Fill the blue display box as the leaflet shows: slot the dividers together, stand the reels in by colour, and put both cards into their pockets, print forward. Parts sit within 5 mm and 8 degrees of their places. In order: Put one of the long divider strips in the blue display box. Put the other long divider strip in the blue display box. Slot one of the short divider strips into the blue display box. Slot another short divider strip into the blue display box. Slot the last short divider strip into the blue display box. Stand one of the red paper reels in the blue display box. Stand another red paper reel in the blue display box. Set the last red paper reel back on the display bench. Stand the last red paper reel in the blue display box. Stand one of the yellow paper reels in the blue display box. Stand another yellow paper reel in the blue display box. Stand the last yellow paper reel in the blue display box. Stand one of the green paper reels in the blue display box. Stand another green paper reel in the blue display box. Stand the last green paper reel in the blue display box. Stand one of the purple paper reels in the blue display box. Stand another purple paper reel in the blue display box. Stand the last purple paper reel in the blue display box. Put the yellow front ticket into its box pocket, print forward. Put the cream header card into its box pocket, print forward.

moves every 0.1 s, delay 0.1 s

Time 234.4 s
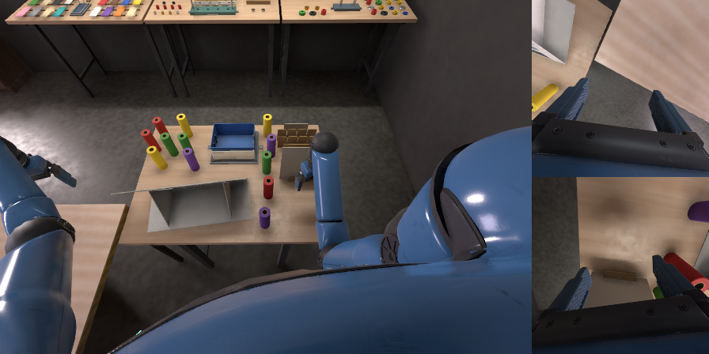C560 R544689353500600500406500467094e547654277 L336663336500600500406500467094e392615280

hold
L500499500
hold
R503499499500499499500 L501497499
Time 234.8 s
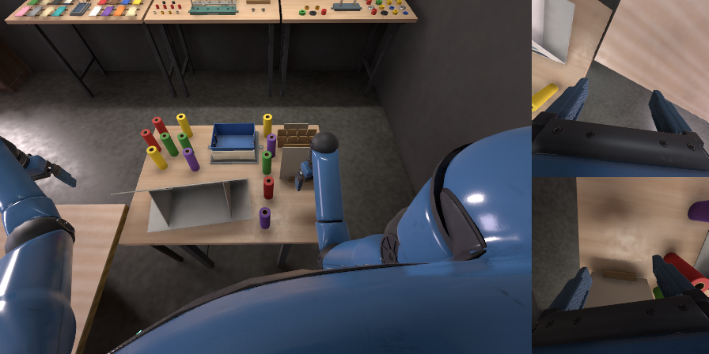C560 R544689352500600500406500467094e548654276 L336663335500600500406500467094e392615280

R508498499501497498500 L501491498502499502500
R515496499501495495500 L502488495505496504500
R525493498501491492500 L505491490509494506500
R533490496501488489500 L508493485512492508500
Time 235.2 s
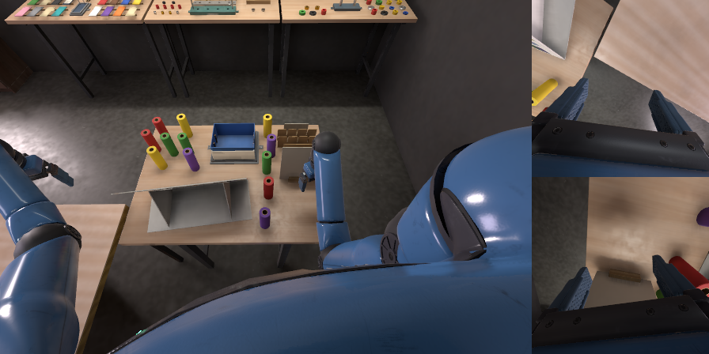C560 R549688352506600501408506461094e548654276 L336660334496600505407498463094e394619278

R536489494501487487500 L511493482513491509500
R536487493500487487500 L512492480513492509500
R536485492498487487500 L512492479513492509500
R536484492497487487500 L512492480513491509500
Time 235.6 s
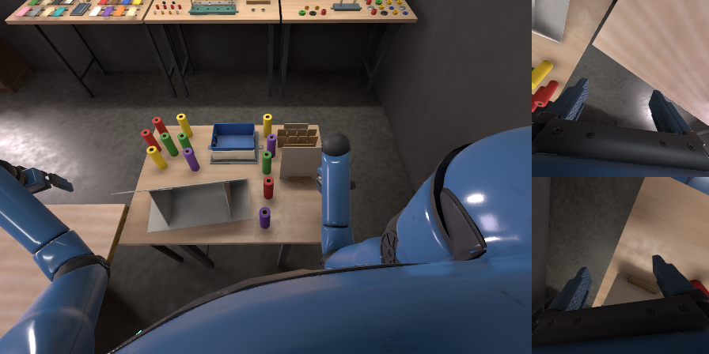C560 R565683350523597504420522444094e548655273 L341656326480595524413494451094e404635266

R536482491496488486500 L512493480512491509500
R535481489495488486500 L512492480512491509500
R534479487494489486500 L513491479513491509500
R534477486493490486500 L513490477513492510500
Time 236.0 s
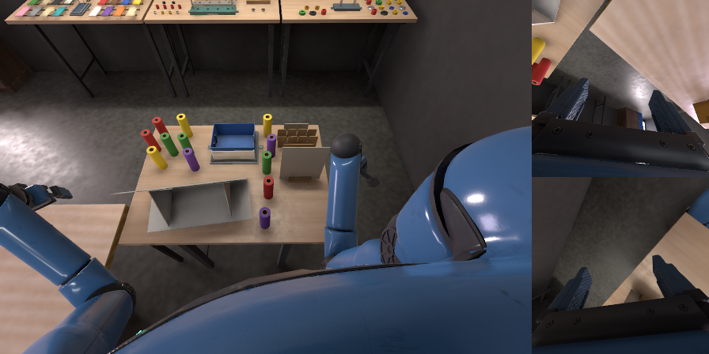C560 R580675345541591504438531428094e549655271 L346653317463585538422493438094e417646253

R532476485492490486500 L513490477513492510500
R531475483491490487500 L512490478513491509500
R530473482490491487500 L512491479513492509500
R528473482490492487500 L510491482511493508500
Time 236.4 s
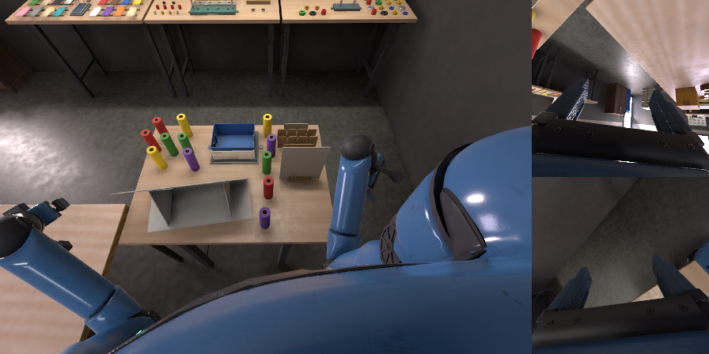C560 R595664338558581501457532416094e549655269 L352648307446570547431497427094e432653239

R525473481489493488500 L507493487508495505500
R521475482489495489500 L504496493505497503500
R515481487492496492500
R508489493495498495500 L500500500
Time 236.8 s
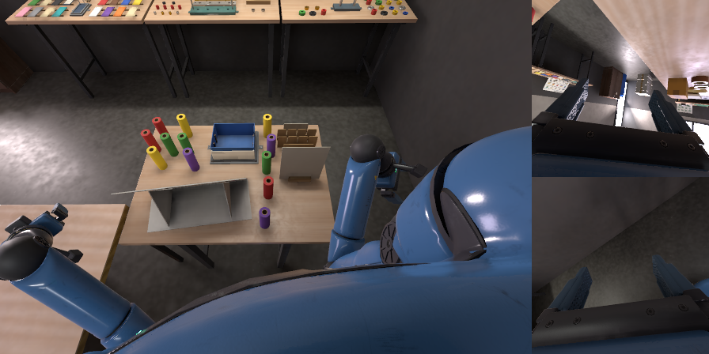C560 R605652330571570495470524407094e549655268 L355646302438560551437500423094e442655231

R503495497
hold
hold
hold
B500499501
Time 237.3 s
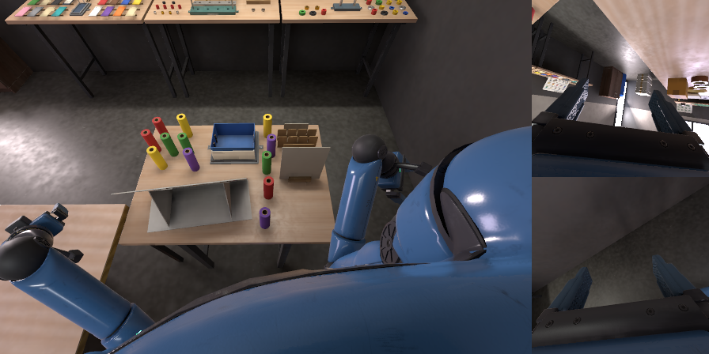C560 R606650328573568494472522406094e549655267 L355646302438560551437500423094e442655230

B499497502
B498494504
B498491506
B498488508
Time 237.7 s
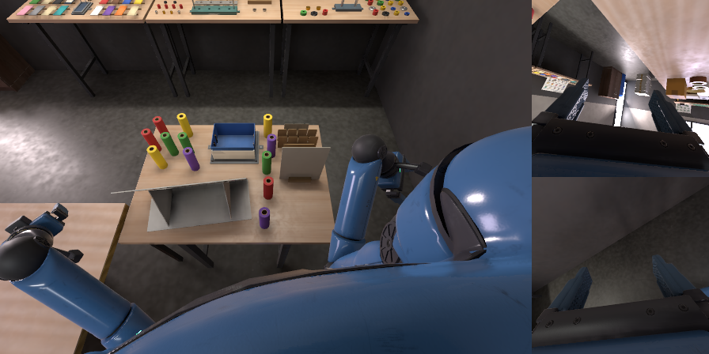C560 R606650329573568494472522407094e550655267 L355646302438560551437500423094e443655231

B497486510
B496483512
B496481513
B495479515
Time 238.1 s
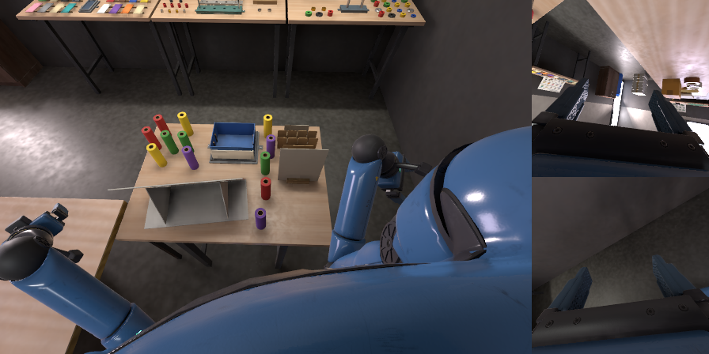C560 R606650329573568494472522407094e548655267 L355646302438560551437500423094e441655231

B495476517
B494473518
B494471520
B493469522
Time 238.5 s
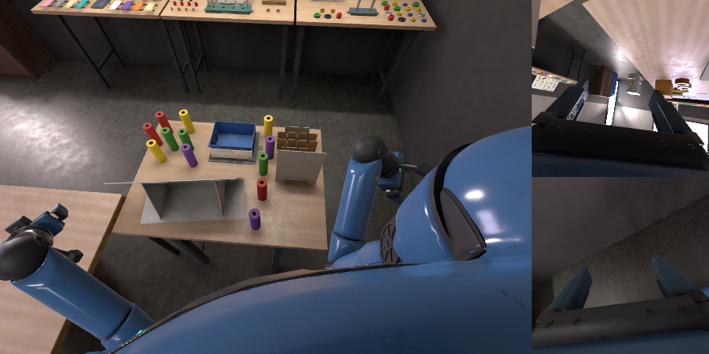C560 R606650329573568494472522407094e548655267 L355646302438560551437500423094e441655231

B493466523
B493464524
R501500500 B492463526
B492461528
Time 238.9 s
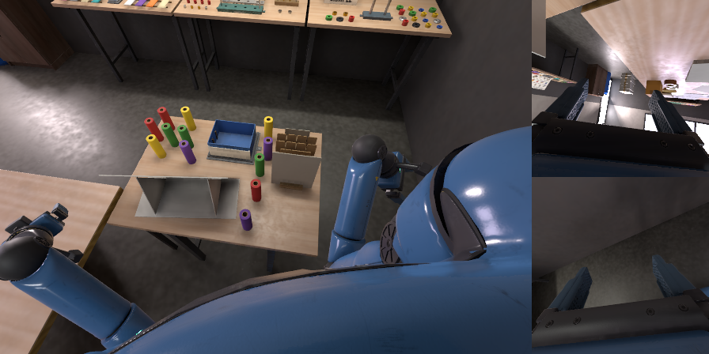C560 R606650329573568494472522407094e548655267 L355646302438560551437500423094e440655231

B491458529
B491457530
B491455531
B491454532
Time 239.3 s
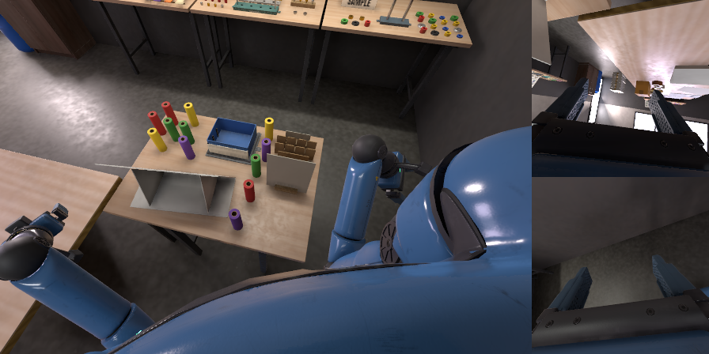C560 R606650329573568494472522407094e547655267 L355646302438560551436500423094e440655231

B490452533
B490451534
B490450535
B490449536
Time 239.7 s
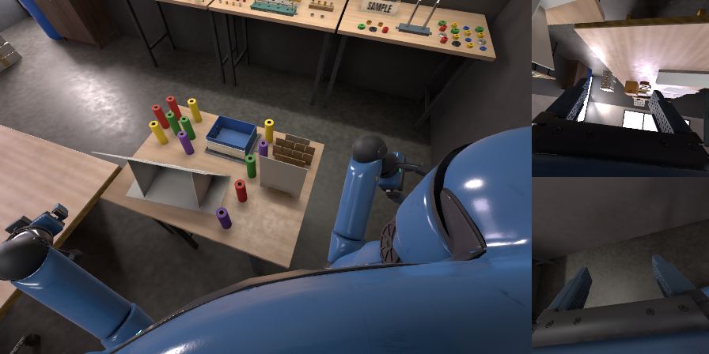C560 R606650329573568494472522407094e547655267 L355646302438560551436500423094e440655231

B490447536
B490447536
B489446537
B489446538
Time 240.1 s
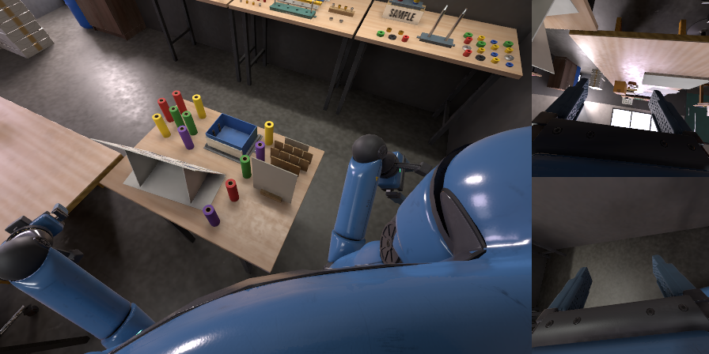C560 R606650329573568494472522407094e547655267 L355646302438560551436500423094e439655231

B489445538
B489445538
B489445538
B489445538
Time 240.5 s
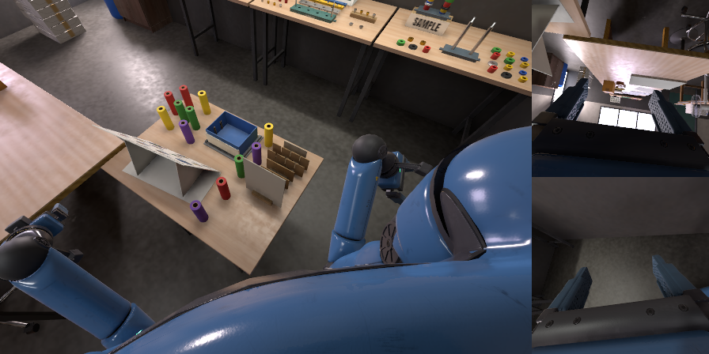C560 R606650329573568494472522407094e547655267 L355646302438560551436500423094e439655231

B489445538
B489445538
B490445538
B490446537
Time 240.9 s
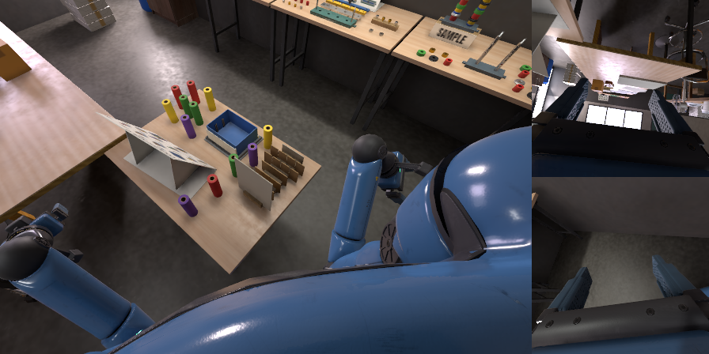C560 R606650329573568494472522407094e547655267 L355646302438560551436500423094e439655231

B489448537
B489448537
B490448536
B490449535
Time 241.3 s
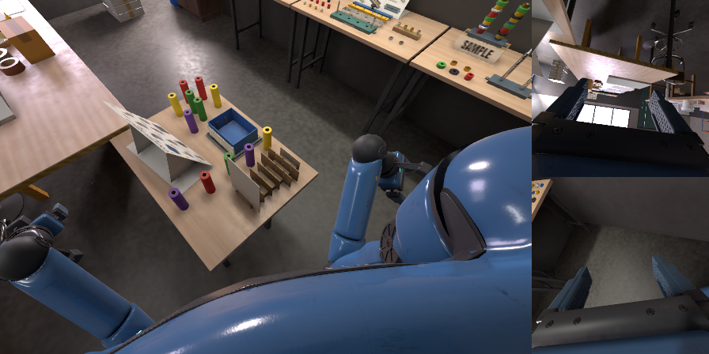C560 R606650329573568494472522407094e547655267 L355646302438560551436500423094e439655231

B490451534
B490452533
B491454532
B491455531
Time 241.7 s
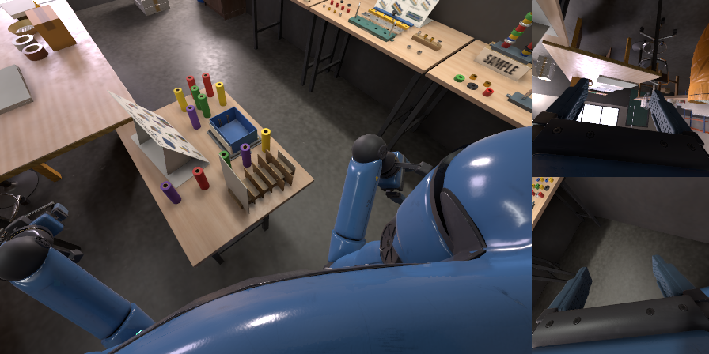C560 R606651329573568494472522407094e547655267 L355645302438560551436500423094e439655231

B491456530
B491458529
B492461528
B492462526
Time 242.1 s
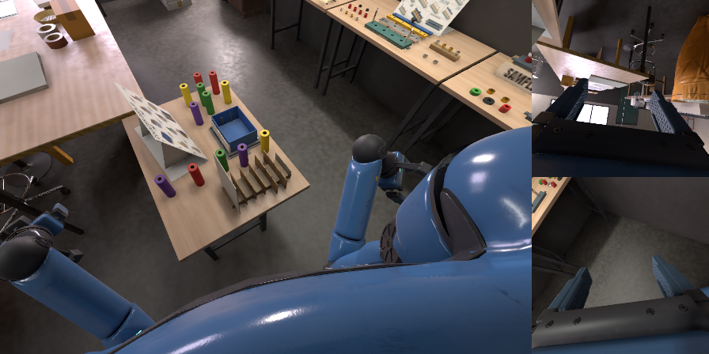C560 R606651329573568494472522407094e547655267 L355646302438560551436500423094e440655231

B492464524
B493466523
B494469522
B494471521
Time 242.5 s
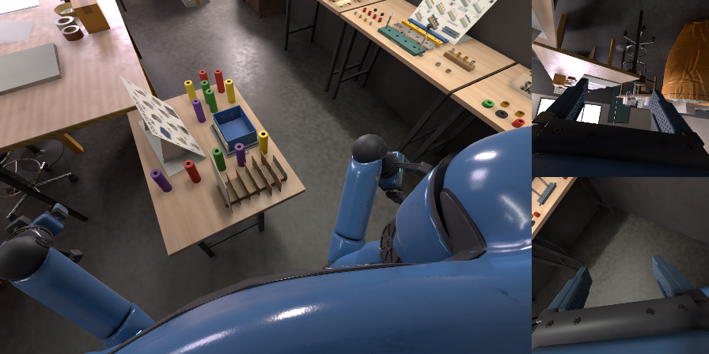C560 R606651329573568494472522407094e547655267 L355645302438560551437500423094e440655231

B494473519
B495475517
B495478515
B495481514
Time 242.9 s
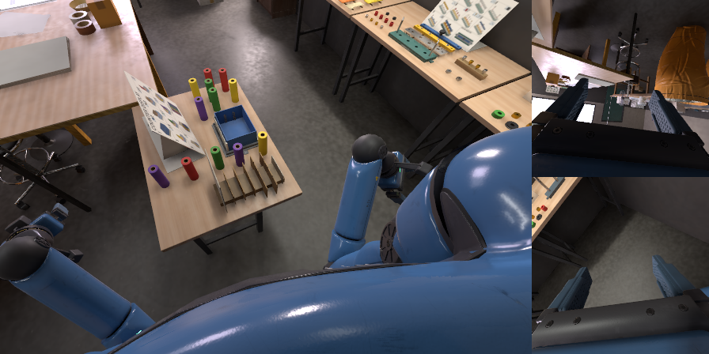C560 R606651329573568494472522407094e548655267 L355645302438560551437500423094e441655231

B496483512
B497485510
B498488508
B498491506
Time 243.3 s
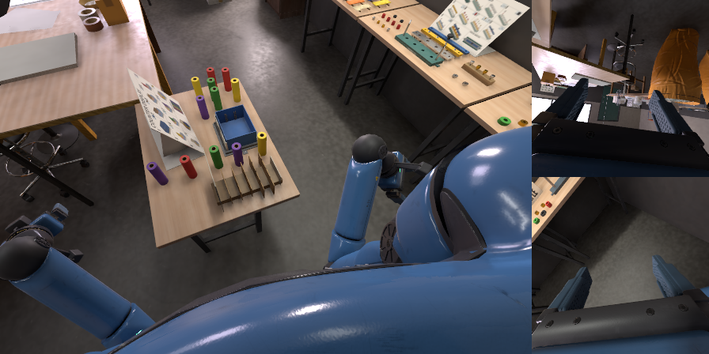C560 R606651329573568494472522407094e548655267 L355645302438560551437500423094e441655231

B498494504
B499497503
hold
hold
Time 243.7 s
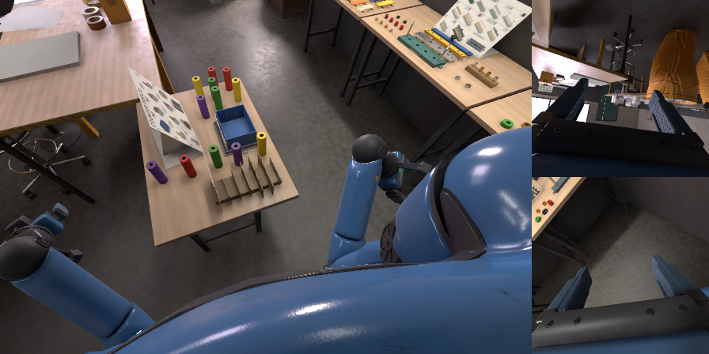C560 R606651329573568494472522407094e549655267 L355645302438560551437500423094e442655230

hold
hold
hold
hold
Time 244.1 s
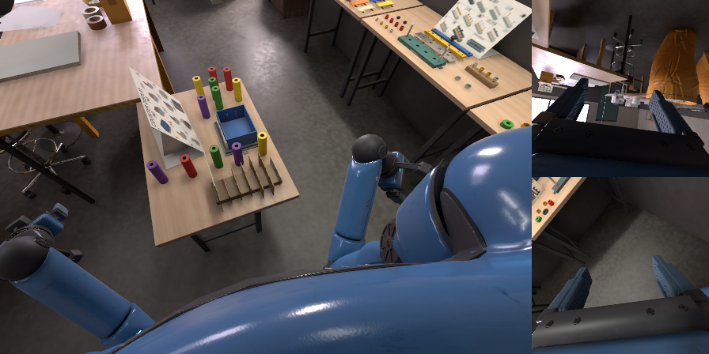C560 R606650329573568494472522407094e549655267 L355646302438560551437500423094e443655230

hold
hold
hold
B500499501
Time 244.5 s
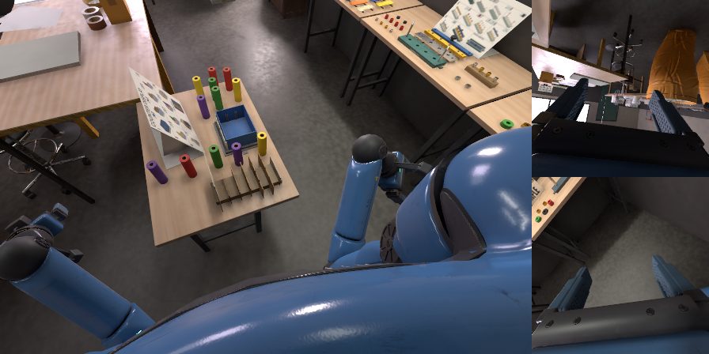C560 R606650329573568494472522407094e549655267 L355646302438560551437500423094e442655230

B501495503
B502491507
B504486510
B505482513
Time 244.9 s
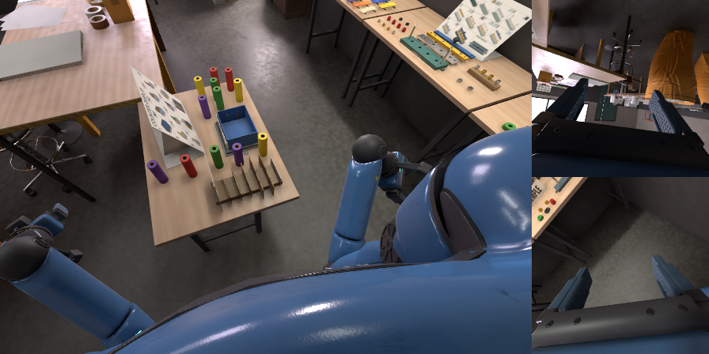C560 R607650329573568494472522407094e550655267 L355646302438560551437500423094e443655231

B505477516
B506474519
B508470522
B509466525
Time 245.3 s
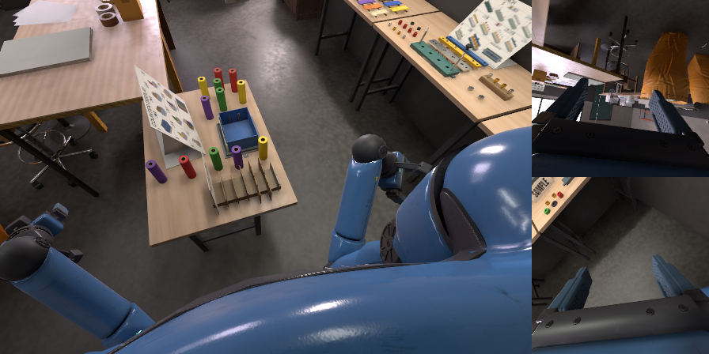C560 R606650329573568494472522407094e548655266 L355646302438560551437500423094e441655230

B509462528
B511459531
B512455533
B513452535
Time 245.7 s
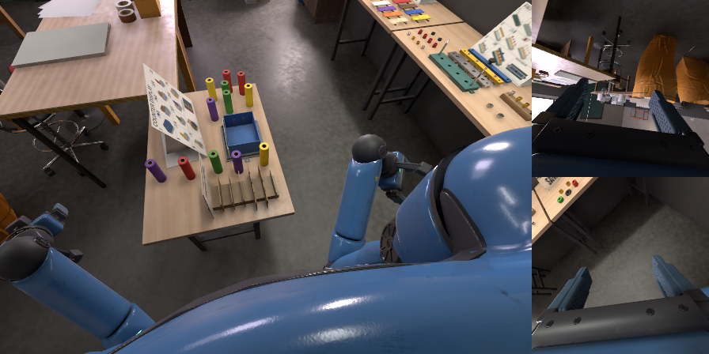C560 R606650329573568494472522407094e548655266 L355646302438560551436500423094e441655230

B513449538
B514446540
B515443542
B516441543
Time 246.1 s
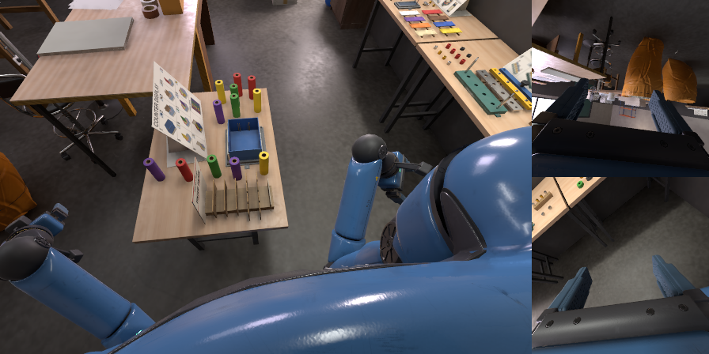C560 R606650329573568494472522407094e547655265 L355646302438560551436500423094e440655230

B517439545
B518437547
B518435548
B518434549
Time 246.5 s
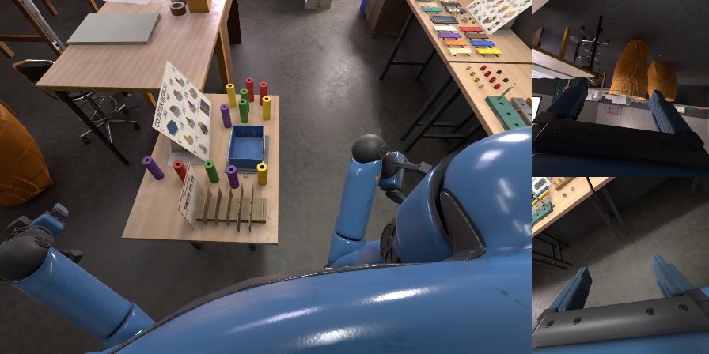C560 R606650329573568494472522407094e547655265 L355646302438560551436500423094e439655230

B519432550
B520431551
B519431551
B519431552
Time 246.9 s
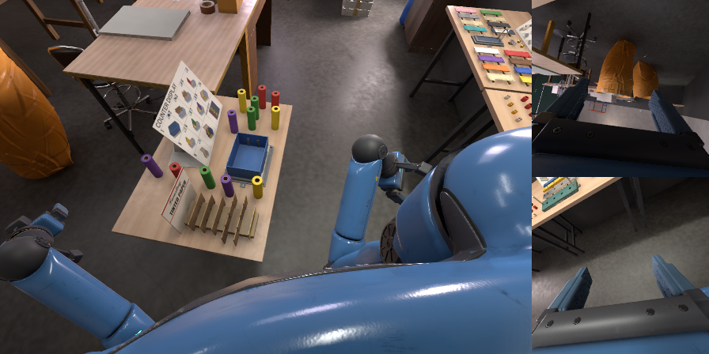C560 R606650329573568494472522407094e546655265 L355645302438560551436500423094e439655230

B520430551
B520430551
B519431551
B519432551
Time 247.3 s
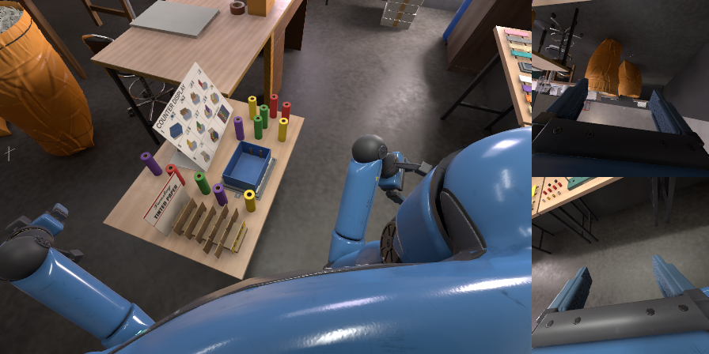C560 R606650329573568494472522407094e546655265 L355645302438560551436500423094e439655230

B519432550
B518434549
B518435548
B518437547
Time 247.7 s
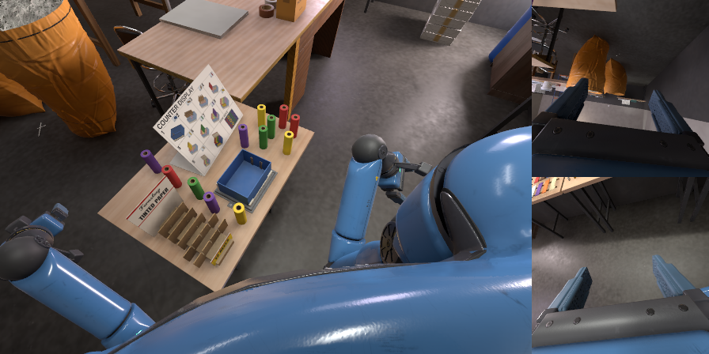C560 R606651329573568494472522407094e546655265 L355645302438560551436500423094e439655230

B517438546
B516441544
B515443542
B514446540
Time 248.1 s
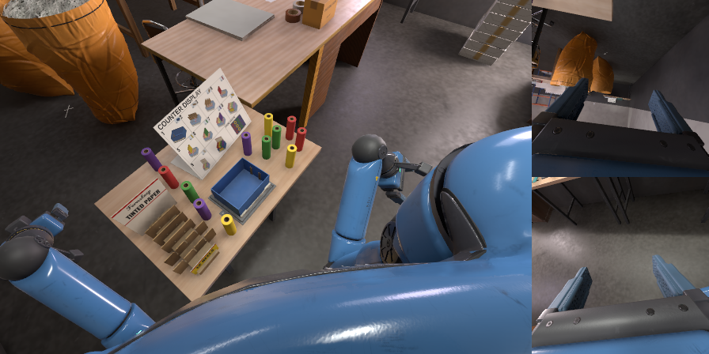C560 R606651329573568494472522407094e547655265 L355645302438560551436500423094e439655230

B514449538
B513452536
B512454533
B511458531
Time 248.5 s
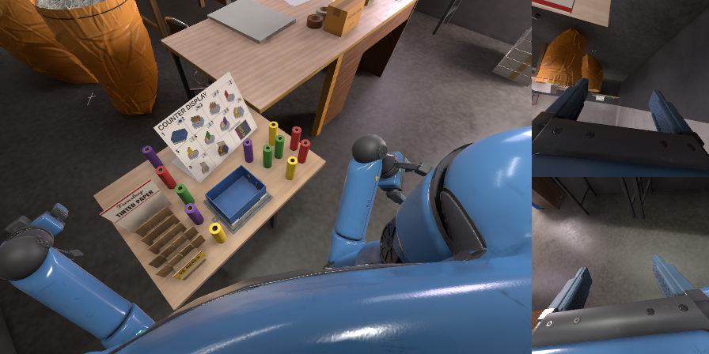C560 R606651329573568494472522407094e547655265 L355645302438560551436500423094e440655230

B510462528
B508465525
B507469523
B507473520
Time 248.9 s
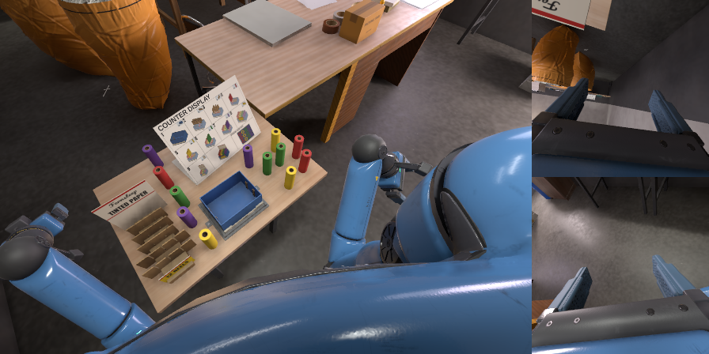C560 R606651328573568494472522407094e548655266 L355645302438560551437500423094e440655230

B506478516
B505482514
B503486511
B502489507
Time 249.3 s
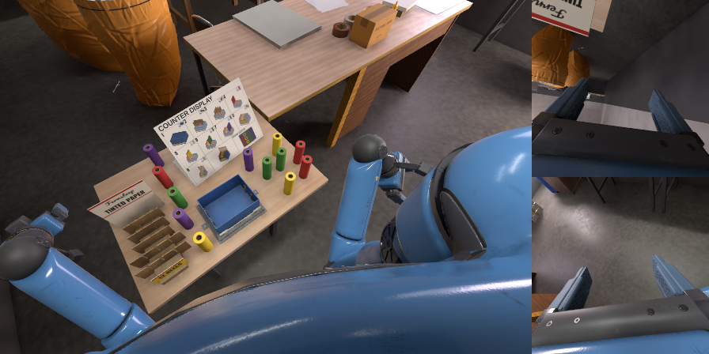C560 R606651328573568494472522407094e548655266 L355645302438560551437500423094e441655230

B501494504
hold
hold
hold
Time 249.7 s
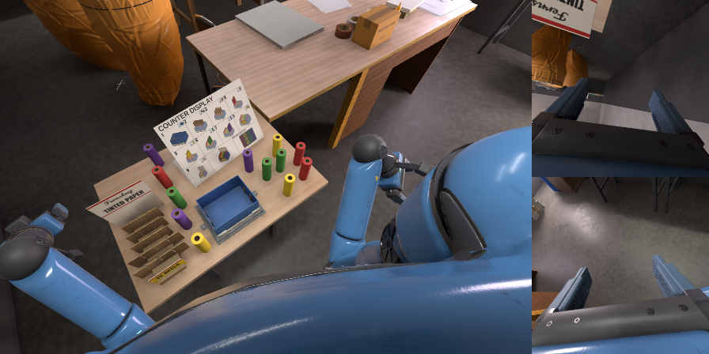C560 R606651329573568494472522407094e549655267 L355645302438560551437500423094e442655230

hold
hold
hold
hold
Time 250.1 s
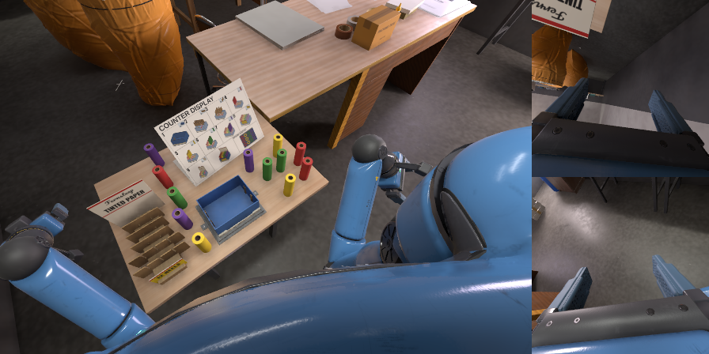C560 R606650329573568494472522407094e549655267 L355646302438560551437500423094e443655230

hold
hold
hold
R499495502502501501500 L503500499500498498500
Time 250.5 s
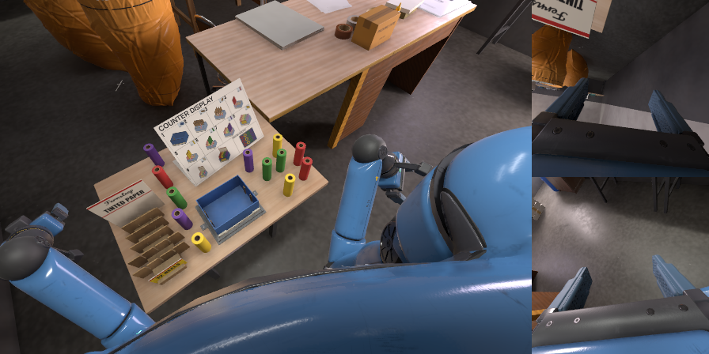C560 R606650329573568494472522407094e549655267 L355646302438560551437500423094e442655230

R498492505505502502500 L507502499500495495460
R495494509510503504500 L513508498500491492460
R492499512513505506500 L518515497500488489460
R491502514514506507500 L520519496500486488500
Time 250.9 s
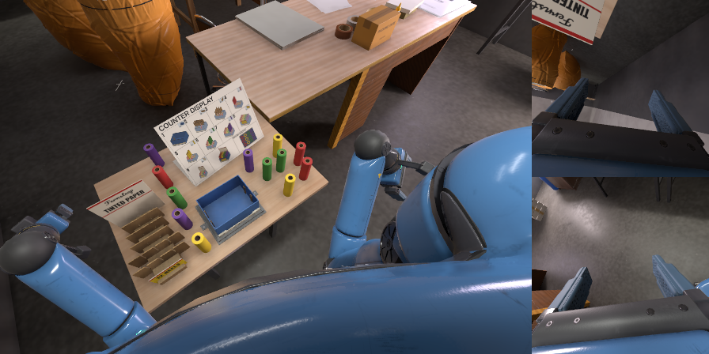C560 R604648331570572499467531411094e550655270 L359648301439566544445506417092e443655230

R490504514515506508500 L521521495500486488460
R489505514515507508500 L522521495500486488460
R489504514515507508500 L523521495500486487466
R489504515515506508500 L523521496500486487500
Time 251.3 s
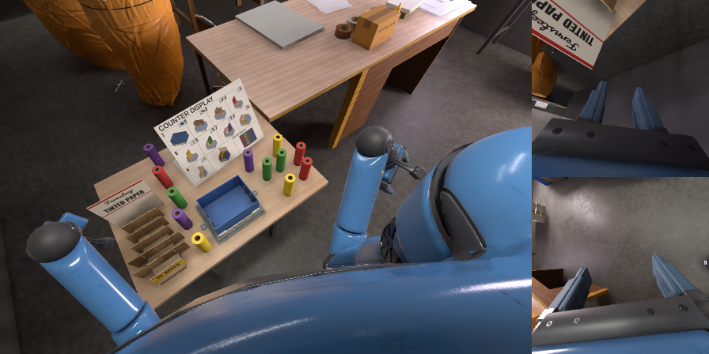C560 R600650338562578509454545424094e550655272 L369657299444577532467514407034e445655229

R489503516515506508500 L524520496500486487500
R489503516514506509500 L524520496500486487500
R489502516514506509500 L524520496499486487500
R489501516515506509500 L524520497499486487500
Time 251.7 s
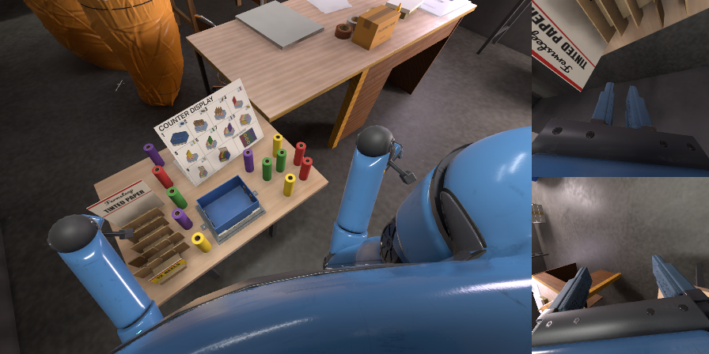C560 R595651345553582522441554440094e550655273 L379667297455587520491518402022e446655228

R489501516515506509500 L524520497500486488500
R489500516514506509500 L525520496499485488500
R489500515514507509500 L526520496499485488500
R489500515513507510500 L526520497499486488500
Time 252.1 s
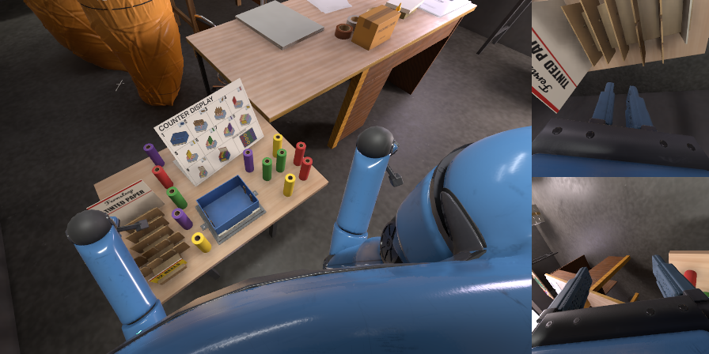C560 R591652352546582534430557457094e550655272 L389675296466593511514517402022e446655228

R489499516513506511500 L526520497499486487500
R489498516513506511500 L525518497500485487500
R489498515513507511500 L525517498500485488500
R489497515513507511500 L524517498499486489500
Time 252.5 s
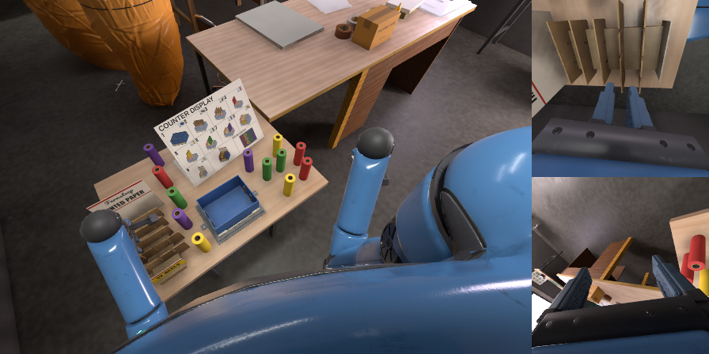C560 R585651360536580548416550479094e550655272 L402684294485599503542510410022e447655227

R489497515513506511500 L522517497499487489500
R489497515512506511500 L516516497499490491500
R490496515512506511500 L510514497499494494500
R490495515513506511500 L505508498
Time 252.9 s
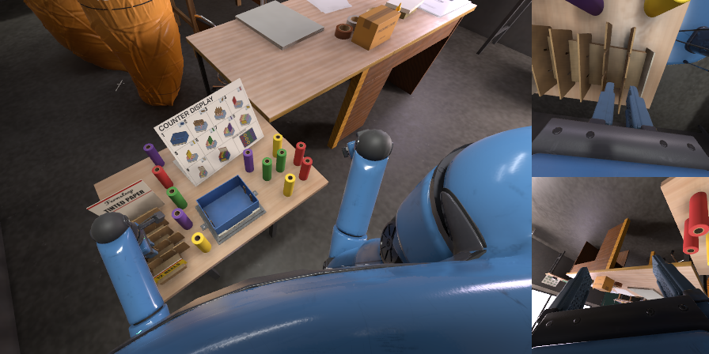C560 R581650366529576558408539495094e550655270 L410691293498600500557502418022e447655225

R491495515512507512500
R491494514512507512500
R491494514512506512500
R492495513511505512500
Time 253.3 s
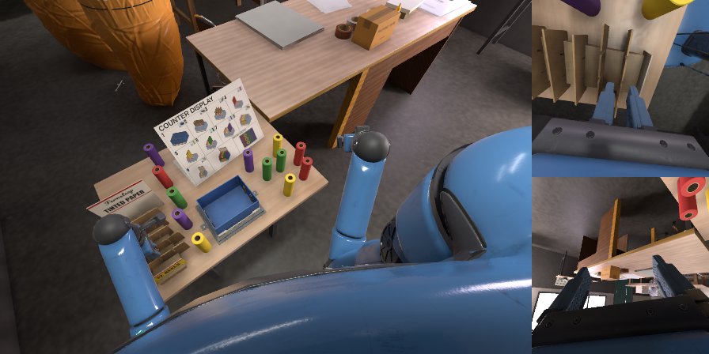C560 R576648373522568570403519513094e550655269 L411693293500600500558500419022e448655225

R493495511510505512500
R495496508508504509500 L500500500
R497497505505502505500
R498498502502501502500
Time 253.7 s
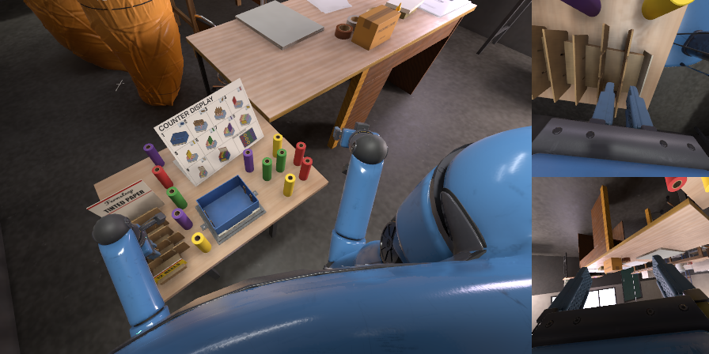C560 R574646378517561578402502521094e549655268 L411693293500600500558500419022e448655225

hold
hold
hold
L499509498500499500500
L499519496
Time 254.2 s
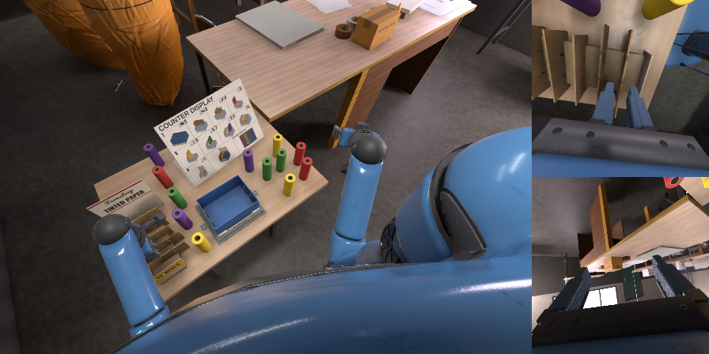C560 R573646378517560578402501521094e549655267 L411693293500600500558500419022e448655225

L499522495
L498521496
L499518497
L500515499
